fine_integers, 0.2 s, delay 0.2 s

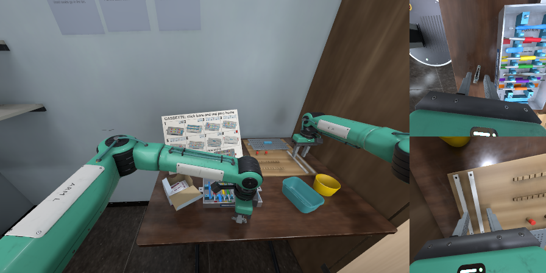R 728 -550 828, 0 0 -100, 1 100 0, 42. L 426 -141 805, 0 0 -100, 97 -23 0, 29. Base. Camera 146 -6 1298, 86 -3 -50, -4 -100 0
72762,-55041,82834,-141,-31371,0,4179,42565,-14082,80522,24645,19427,-39,2946,0,0,0

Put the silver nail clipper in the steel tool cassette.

72767,-55033,82827,-138,-31368,0,4179,42468,-14049,79485,24904,18925,-33,2397,1,-1,-3
